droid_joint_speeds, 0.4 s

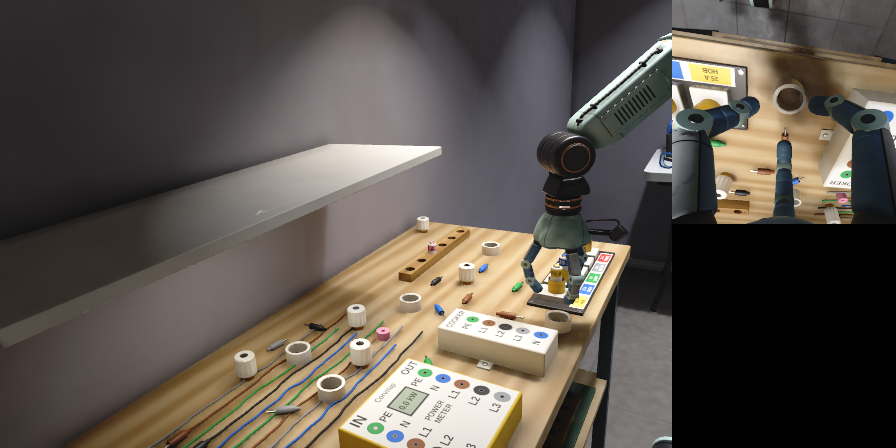R joints -34 4 115 -8 52 -29, 317 216 78, 0 0 -100, 38 92 0, 57, tips 0 -36 146, 31 18 147, -31 19 147. Torso joints 164. Base. Camera 114 1143 514, 58 -76 -30, -81 -58 -9

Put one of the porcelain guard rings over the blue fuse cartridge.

[-0.05, 0.08, 0.04, -0.06, -0.12, 0.05, 0.60, 0.000, 0.000, 0.000, 0.000, 0.000, 0.000, 0.000, 0.000, 0.000, 0.000, 0.000, 0.000, 0.000]
